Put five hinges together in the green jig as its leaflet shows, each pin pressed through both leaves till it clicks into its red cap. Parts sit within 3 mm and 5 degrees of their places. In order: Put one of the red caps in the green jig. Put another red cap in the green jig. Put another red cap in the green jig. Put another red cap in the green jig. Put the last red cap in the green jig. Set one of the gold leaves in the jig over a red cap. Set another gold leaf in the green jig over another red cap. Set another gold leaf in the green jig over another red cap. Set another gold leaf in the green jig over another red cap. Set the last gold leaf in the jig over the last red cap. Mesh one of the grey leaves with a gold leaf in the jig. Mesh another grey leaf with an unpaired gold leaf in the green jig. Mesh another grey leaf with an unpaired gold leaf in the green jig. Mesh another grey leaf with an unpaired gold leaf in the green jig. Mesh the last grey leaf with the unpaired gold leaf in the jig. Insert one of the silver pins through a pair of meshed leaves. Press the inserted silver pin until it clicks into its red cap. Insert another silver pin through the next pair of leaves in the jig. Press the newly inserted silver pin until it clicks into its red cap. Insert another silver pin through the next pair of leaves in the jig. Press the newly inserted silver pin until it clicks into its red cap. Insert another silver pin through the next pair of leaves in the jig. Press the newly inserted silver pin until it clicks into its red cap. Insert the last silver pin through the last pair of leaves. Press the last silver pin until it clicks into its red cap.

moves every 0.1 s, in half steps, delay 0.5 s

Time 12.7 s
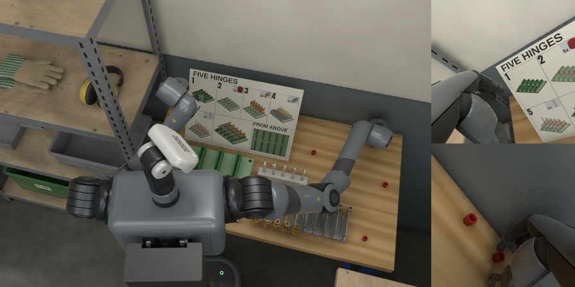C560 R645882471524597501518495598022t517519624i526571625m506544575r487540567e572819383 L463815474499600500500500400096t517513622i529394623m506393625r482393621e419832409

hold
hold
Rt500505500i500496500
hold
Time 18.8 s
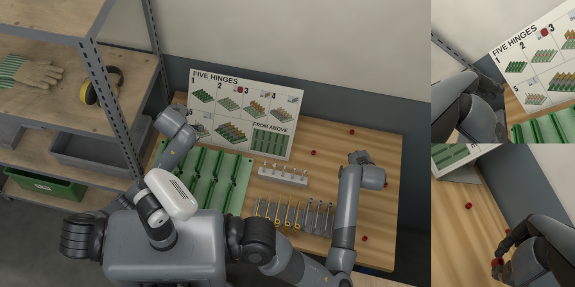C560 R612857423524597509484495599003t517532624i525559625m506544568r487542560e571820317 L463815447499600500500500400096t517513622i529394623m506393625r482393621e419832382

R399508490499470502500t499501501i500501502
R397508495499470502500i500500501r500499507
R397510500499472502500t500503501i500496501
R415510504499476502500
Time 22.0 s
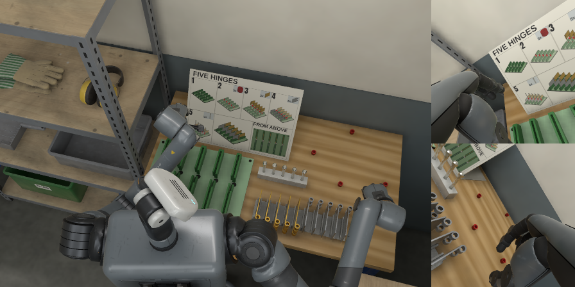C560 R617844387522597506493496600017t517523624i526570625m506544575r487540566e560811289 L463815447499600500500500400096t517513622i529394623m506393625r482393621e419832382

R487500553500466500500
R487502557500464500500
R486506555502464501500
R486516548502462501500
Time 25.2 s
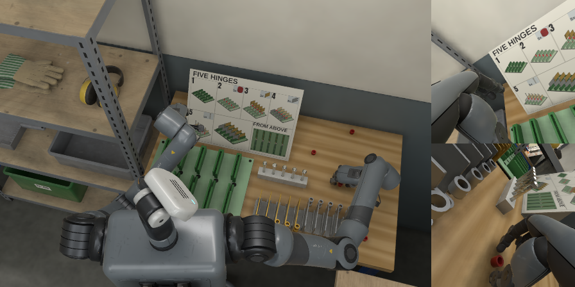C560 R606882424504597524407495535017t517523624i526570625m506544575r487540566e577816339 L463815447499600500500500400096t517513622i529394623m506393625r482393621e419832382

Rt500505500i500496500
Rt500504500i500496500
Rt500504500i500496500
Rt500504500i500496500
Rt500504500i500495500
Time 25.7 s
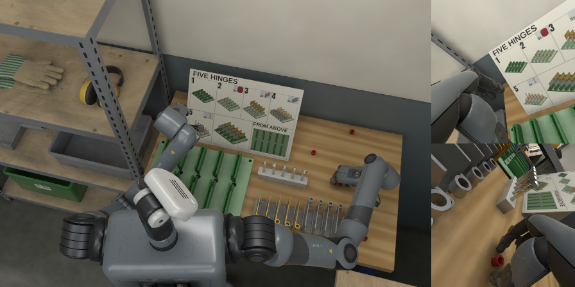C560 R606882424504597524407495535014t517526624i525568625m506544575r487540566e577816339 L463815447499600500500500400096t517513622i529394623m506393625r482393621e419832382

Rt500501500i500499500
Rt501504498i500496498m500500499r500500499
Rt501506498i500494498m500500497r500500497
Rt501508498i499493498
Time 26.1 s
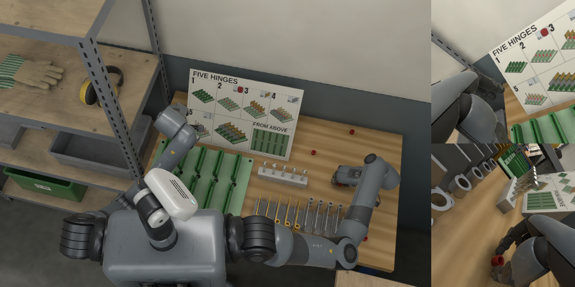C560 R606882424504597524407495535006t517531624i525563625m506544575r487540566e577816339 L463815447499600500500500400096t517513622i529394623m506393625r482393621e419832382

Rm500500497r500500497
Rm500500497r500500497
Rm500500497
R500498500m500500497r500500497
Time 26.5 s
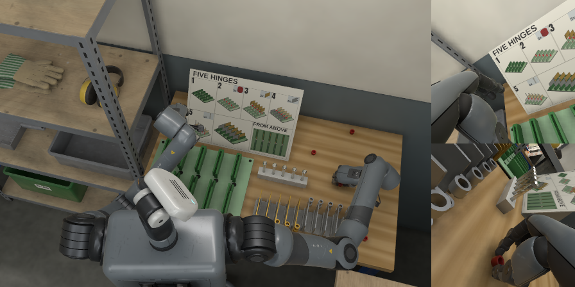C560 R606882424504597524407495535004t517532624i525562625m506544575r487540566e577816339 L463815447499600500500500400096t517513622i529394623m506393625r482393621e419832382

R500488500
R498478499m500500497r500501498
R487468495
R471460491
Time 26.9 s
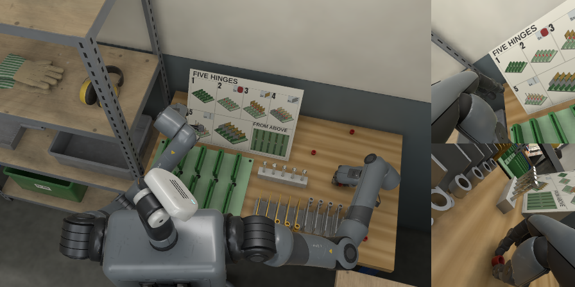C560 R606882424504597524407495535002t516534623i525562625m506544571r487540563e577816339 L463815447499600500500500400096t517513622i529394623m506393625r482393621e419832382

R448452485500502500500m500501498r500501499
R427446479
R415444476499502502500
R410446479499502502500e493490440
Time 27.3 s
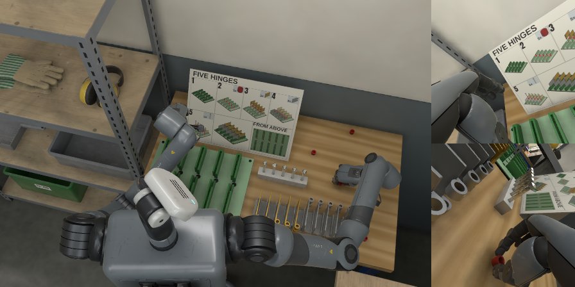C560 R606880424504597524407495535002t516534623i525562625m506544568r487540560e578815338 L463815447499600500500500400096t517513622i529394623m506393625r482393621e419832382

R405456485499502502500
R400466492499502502500
R396476499499502502500
R393486505500502500500
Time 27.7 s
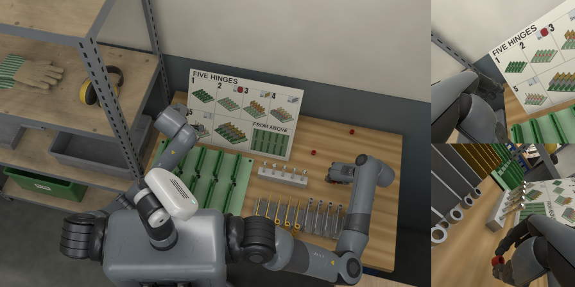C560 R596869420505597524407495536003t516534623i525562625m506545565r487542558e578815327 L463815447499600500500500400096t517513622i529394623m506393625r482393621e419832382

R393494511502502501500
R393498513501502503500
R393500513499502502500
R393502513500504500500
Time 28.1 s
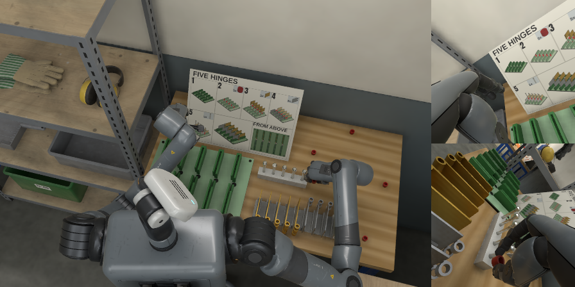C560 R575859417505597523408495538003t516534623i525562625m506545565r487542558e575813315 L463815447499600500500500400096t517513622i529394623m506393625r482393621e419832382

R395506512
R396512510502502501500
R404524506502502501500
R418530503502502501500
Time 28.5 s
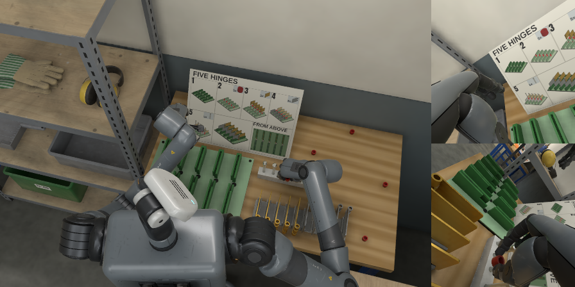C560 R551857419505597523408495540003t516534623i525562625m506545565r487542558e573815314 L463815447499600500500500400096t517513622i529394623m506393625r482393621e419832382

R440528501t502506499i499493498
R466520500
R485510499
R496502499
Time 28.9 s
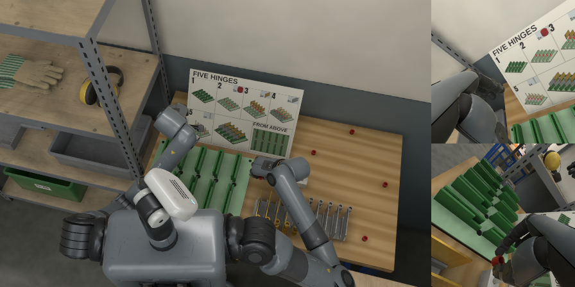C560 R528859422506597523409495542003t516534623i525562625m506545565r487542558e572819319 L463815447499600500500500400096t517513622i529394623m506393625r482393621e419832382

hold
hold
R497514501
R495526502501500498500
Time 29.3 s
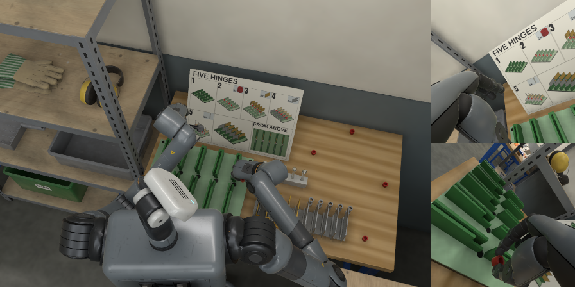C560 R514864422506597523410495543003t516534624i525561625m506545565r487542558e568824322 L463815447499600500500500400096t517513622i529394623m506393625r482393621e419832382

R492530503e485514501
R493528502501500498500
R496516500
hold
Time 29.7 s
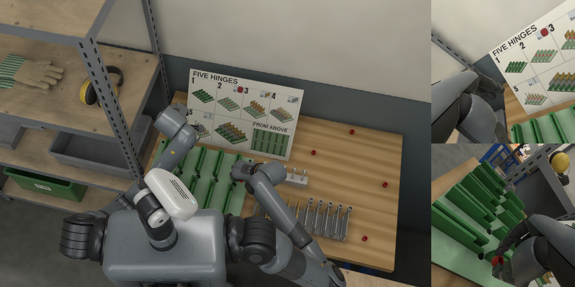C560 R514865422506597524410495543003t516533624i525561625m506545565r487542558e568825322 L463815447499600500500500400096t517513622i529394623m506393625r482393621e419832382

R500500500
hold
R500502500
R495508502498500499500
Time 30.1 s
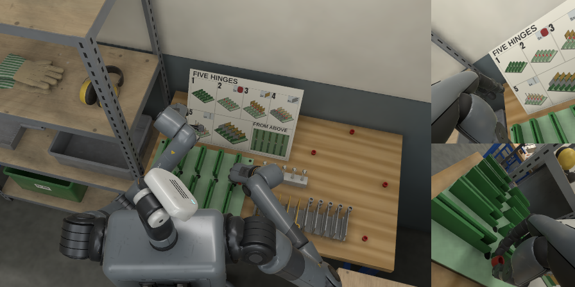C560 R512871423507597524410496543003t516533624i525561625m506545565r487542558e566827322 L463815447499600500500500400096t517513622i529394623m506393625r482393621e419832382

R489514507497500497500
R486518508
R485518507498500499500t503507498
R486518503
R489516502
R489512500
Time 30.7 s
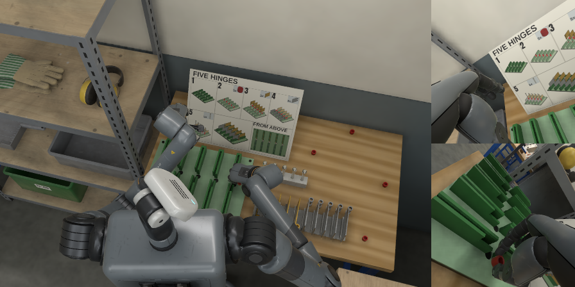C560 R512872423507597524410496543003t516533624i525561625m506545565r487542558e565828323 L463815447499600500500500400096t517513622i529394623m506393625r482393621e419832382

R494508500
R496506500t501506498i499494498m500500501
R496506500t501505498i500495498
Rt501504499m500499502r500500501
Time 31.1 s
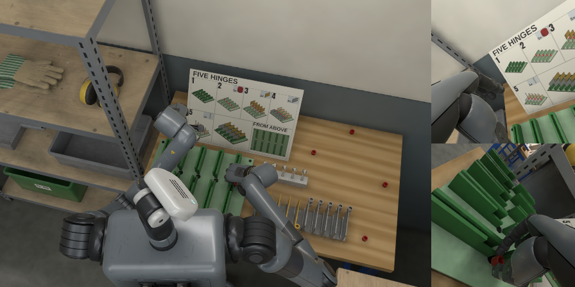C560 R509875425508597522410498543003t517533624i525561625m506545565r487542558e563830326 L463815447499600500500500400096t517513622i529394623m506393625r482393621e419832382

R498504499
Rr500500502
Rt501506498m500500501
Rt501507498
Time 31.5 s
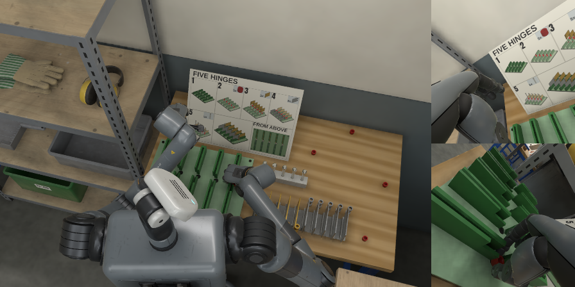C560 R507878425508597522410498543003t518533624i525561625m506545565r487542558e562831326 L463815447499600500500500400096t517513622i529394623m506393625r482393621e419832382

Ri499495499r500500499
Rt501508498i499494499m500500499
Rm500500498r500500498
Rt501506499i499496499m500500499r500500499
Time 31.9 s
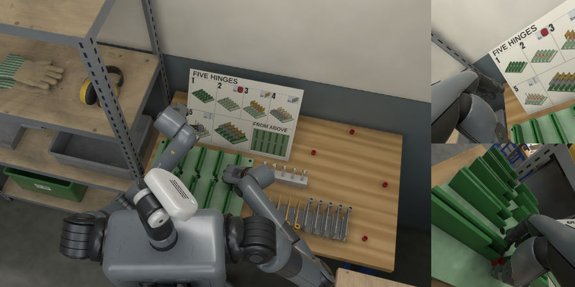C560 R507879425508597522410498543004t517532624i525561624m506544567r487542559e562831326 L463815447499600500500500400096t517513622i529394623m506393625r482393621e419832382

Rt501502499i500499499r500500501
Rt500499500i500501500m500500501r500500501
Rt500499500i500502500
Rt500498500i500503500m500500501
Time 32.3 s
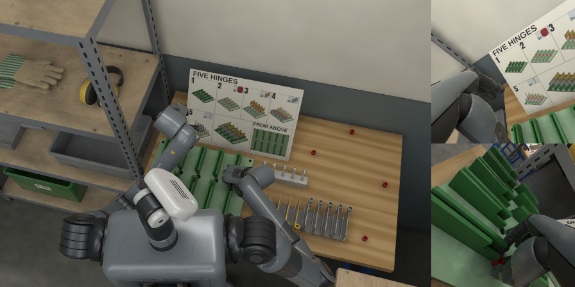C560 R507879425508597522410498543003t517533623i525561625m506544567r487542559e562831326 L463815447499600500500500400096t517513622i529394623m506393625r482393621e419832382

Rt500498500i500503500
Rt501493500i501507500m500500502r500500501
Rt501492500i501510501m500500504r500499504
Ri501511501m500500506r500499505
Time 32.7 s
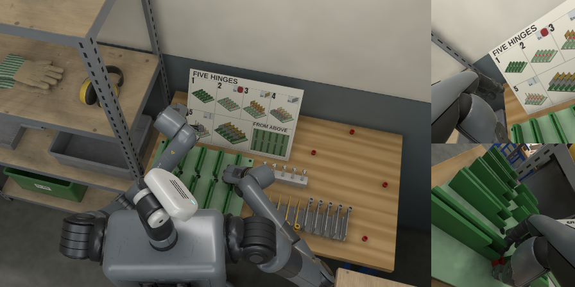C560 R507879425508597522410498543004t516532624i525561625m506544566r487542559e562831326 L463815447499600500500500400096t517513622i529394623m506393625r482393621e419832382

Rt500497500i501510501m500500505r500499505
Ri501508501m500500504
R500500500r500499502
hold
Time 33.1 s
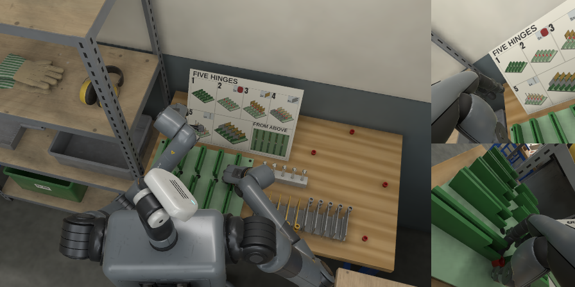C560 R507879425508597522410498543008t516529624i525563624m506544567r487542560e562831326 L463815447499600500500500400096t517513622i529394623m506393625r482393621e419832382

R499500502r500500501
Ri500501500
hold
Ri500499500
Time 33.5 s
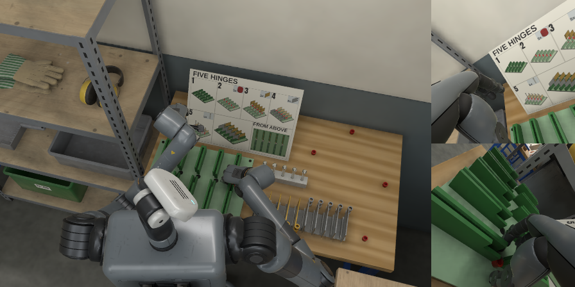C560 R507879425508597522410498543019t517523624i526572625m506544574r487541565e562831326 L463815447499600500500500400096t517513622i529394623m506393625r482393621e419832382

Ri500498500
Ri500497500
Ri500497500
Ri500497500
R500498500i500497500
R500490500
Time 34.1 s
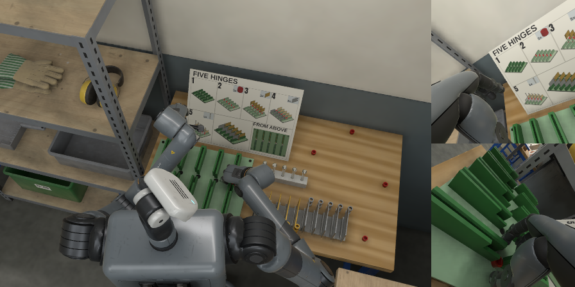C560 R507878425508597522410498543020t517523624i526574625m506544575r487540567e562831326 L463815447499600500500500400096t517513622i529394623m506393625r482393621e419832382

R500476500
R502454501500502500500
R507434503500504500500
R526424510500512500500e511492506
R547424518500520500500e509494504
R564430524500526500500
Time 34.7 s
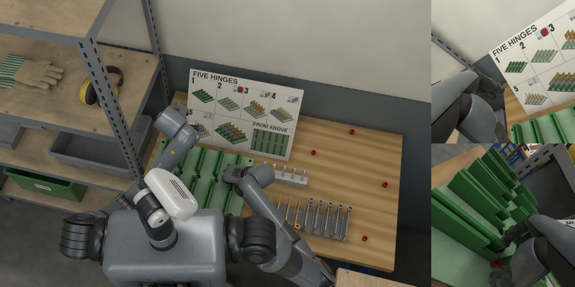C560 R507877425508597522410498543018t517523624i526570625m506544575r487540567e562831326 L463815447499600500500500400096t517513622i529394623m506393625r482393621e419832382

R575442528500530500500
R587460529500532500500
R594478527500532500500
R598492524500530500500
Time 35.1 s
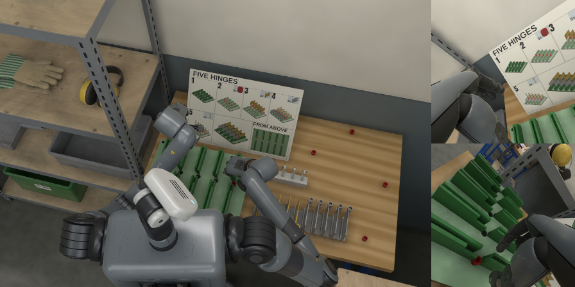C560 R511862427509597521413498549018t517523624i526570625m506544575r487540567e565829327 L463815447499600500500500400096t517513622i529394623m506393625r482393621e419832382

R600498525503530499500
R600500525503530499500e496502499
R599502527501530498500e497504507
R596506530500530500500
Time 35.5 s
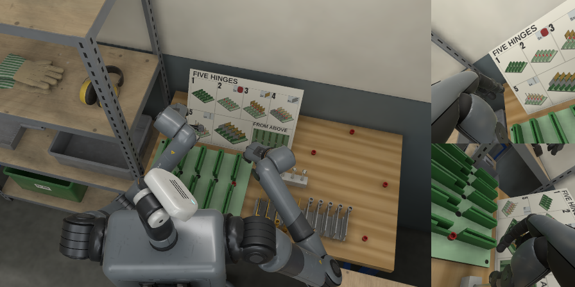C560 R529852432513597519426497567018t517523624i526570625m506544575r487540567e567827328 L463815447499600500500500400096t517513622i529394623m506393625r482393621e419832382

R597510532500530500500
R596516534501532498500
R593520537501532498500t500497500i500503500
R590524540501530498500t500492500i501508500
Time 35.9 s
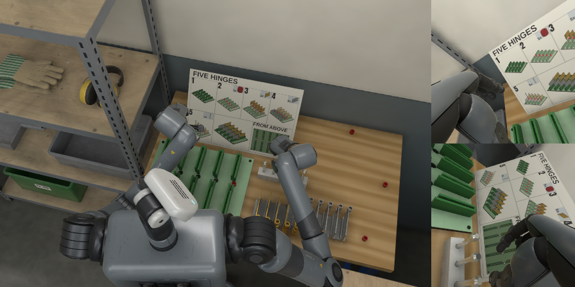C560 R551851438517597515444497582018t517523624i526570625m506544575r487540567e567827327 L463815447499600500500500400096t517513622i529394623m506393625r482393621e419832382

R588526544501530498500t500486500i501513500
R586530545503530499500t500487500i501512500
R585534547503530499500i501508500
R585534547501530498500
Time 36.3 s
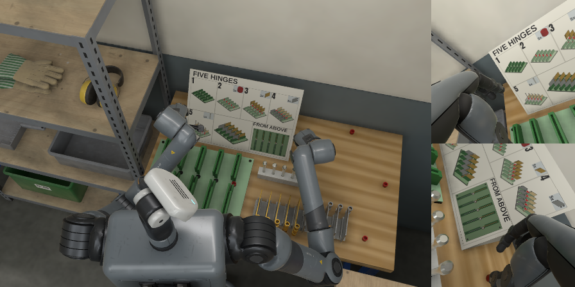C560 R570854444520597511462497592018t517523624i526570625m506544575r487540567e568827331 L463815447499600500500500400096t517513622i529394623m506393625r482393621e419832382

R585534547501530498500
R584534549501530496500
R582534548501530496500
R577532544503528499500
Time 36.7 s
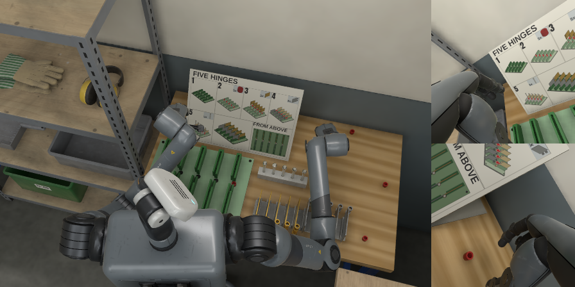C560 R593861454522597506487497599037t517510624i527583625m506544575r487540567e568827341 L463815447499600500500500400096t517513622i529394623m506393625r482393621e419832382

R571528540503524499500
R553520529501518496500
R530510518501510496500
R512504509501504498500
